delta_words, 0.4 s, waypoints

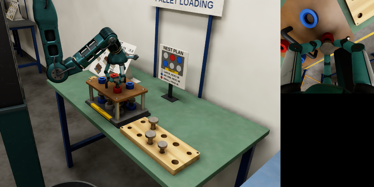R -109 479 1114, -2 100 1, -47 0 -88, 38, tips 0 -26 152, 24 14 152, -24 14 152. Base. Camera 1511, 1 45 90, 100 -1 0

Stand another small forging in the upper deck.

R right 12 up 19 near 10 open 18t500490500i508504500m492504500 B500500500
